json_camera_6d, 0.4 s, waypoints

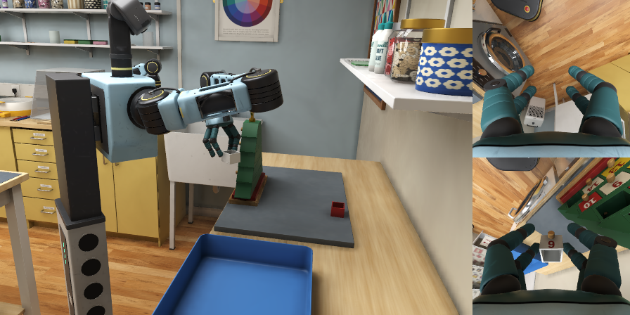R -39 -21 1208, 15 99 6, 82 -16 54, 47, tips 18 -32 131, 19 32 131, -19 26 133, -19 -26 133. L -357 -172 1656, -3 95 30, -77 -21 60, 50, tips 19 33 131, 19 -33 131, -19 -33 131, -19 33 131. Base. Camera 1417, 2 -95 -30
{"right": {"position": [-0.039, -0.021, 1.208], "rotation": [-0.547, 0.031, 0.837, 0.824, -0.158, 0.544], "gripper": 0.047, "thumb": [0.018, -0.032, 0.131], "index": [0.019, 0.032, 0.131], "middle": [-0.019, 0.026, 0.133], "ring": [-0.019, -0.026, 0.133]}, "left": {"position": [-0.357, -0.172, 1.656], "rotation": [-0.637, 0.208, -0.742, -0.770, -0.213, 0.602], "gripper": 0.050, "thumb": [0.019, 0.033, 0.131], "index": [0.019, -0.033, 0.131], "middle": [-0.019, -0.033, 0.131], "ring": [-0.019, 0.033, 0.131]}, "base": [0.000, 0.000, 0.000]}

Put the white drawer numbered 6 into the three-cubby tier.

{"right": {"position": [-0.078, -0.018, 1.293], "rotation": [-0.908, 0.304, 0.288, 0.201, -0.288, 0.936], "gripper": 0.048, "thumb": [0.018, -0.032, 0.131], "index": [0.019, 0.032, 0.131], "middle": [-0.019, 0.013, 0.130], "ring": [-0.019, -0.012, 0.130]}, "left": {"position": [-0.358, -0.172, 1.657], "rotation": [-0.637, 0.208, -0.742, -0.770, -0.211, 0.602], "gripper": 0.049, "thumb": [0.019, 0.033, 0.131], "index": [0.019, -0.033, 0.131], "middle": [-0.019, -0.033, 0.131], "ring": [-0.019, 0.033, 0.131]}, "base": [0.000, 0.000, 0.000]}
